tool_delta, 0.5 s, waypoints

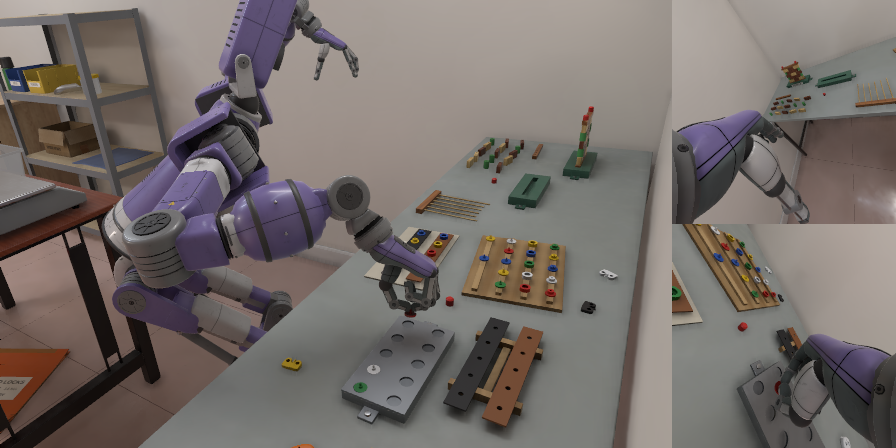R 96 489 665, -3 96 -27, 99 0 -11, 0, tips 17 37 106, 19 51 108, 7 44 69, -10 40 61. L -15 232 1539, 0 100 0, -99 0 -13, 96, tips 15 12 123, 21 -106 124, 4 -106 125, -13 -107 122. Camera 541, -3 43 90, 100 6 0

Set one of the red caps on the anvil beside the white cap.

R444464524500495501500t500502499i500498499m500500500r500500500 L500500500500500500500
